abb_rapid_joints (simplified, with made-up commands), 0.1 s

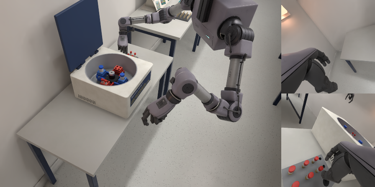R joints 5 47 77 84 -83 -88, 390 -490 121, 0 1 -100, 27 96 1, 18, tips 15 23 124, 22 70 126, 5 43 74, -11 40 66, -27 38 60. L joints 19 40 122 38 -98 20, 504 400 401, 0 1 -100, -100 0 0, 62, tips 15 -8 125, 24 -85 125, 5 -85 126, -11 -40 66, -27 -38 59. Torso joints 527. Base. Camera 785 957 1183, -25 -66 -71, -95 31 4
T_ROB_R: MoveAbsJ [4.9,46.9,76.5,84.3,-83.3,-87.8], v10, fine, tool0;
T_ROB_R: g_MoveTo 18.2;
T_ROB_R: Set_thumb [14.9,23.2,124.3];
T_ROB_R: Set_index [22.5,69.6,126.0];
T_ROB_R: Set_middle [5.0,43.2,74.0];
T_ROB_R: Set_ring [-11.3,40.4,66.3];
T_ROB_R: Set_little [-27.0,37.6,59.6];
T_ROB_L: MoveAbsJ [19.2,39.9,122.2,37.7,-97.6,19.9], v10, fine, tool0;
T_ROB_L: g_MoveTo 61.5;
T_ROB_L: Set_thumb [15.3,-8.4,124.7];
T_ROB_L: Set_index [23.9,-84.9,125.5];
T_ROB_L: Set_middle [5.0,-85.0,125.6];
T_ROB_L: Set_ring [-11.3,-39.8,66.2];
T_ROB_L: Set_little [-27.0,-37.6,59.3];
Set_torso [527.3];
Set_base [0.0,0.0,0.0];

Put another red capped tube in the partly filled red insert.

T_ROB_R: MoveAbsJ [6.1,45.1,73.8,82.1,-83.7,-90.2], v150, fine, tool0;
T_ROB_R: g_MoveTo 18.3;
T_ROB_R: Set_thumb [15.0,22.9,124.3];
T_ROB_R: Set_index [22.7,69.7,126.0];
T_ROB_R: Set_middle [5.0,43.4,73.6];
T_ROB_R: Set_ring [-11.5,40.4,65.5];
T_ROB_R: Set_little [-27.2,37.9,59.7];
T_ROB_L: Set_thumb [15.4,-8.3,124.7];
T_ROB_L: Set_index [24.2,-85.2,125.5];
T_ROB_L: Set_middle [5.0,-85.1,125.7];
T_ROB_L: Set_ring [-11.5,-39.8,65.5];
T_ROB_L: Set_little [-27.3,-37.7,59.0];
